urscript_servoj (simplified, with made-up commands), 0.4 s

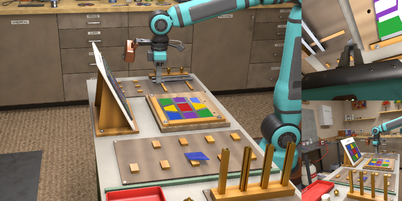R joints 24 -5 112 0 72 1, 551 -218 53, 0 -1 -100, 42 91 -1, 11. Camera 1216 969 571, -43 -80 -41, -89 46 1
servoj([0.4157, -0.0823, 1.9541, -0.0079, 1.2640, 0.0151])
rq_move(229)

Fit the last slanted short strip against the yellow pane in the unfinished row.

servoj([0.2116, -0.2311, 2.0935, -0.0023, 1.2814, 0.3821])
rq_move(236)
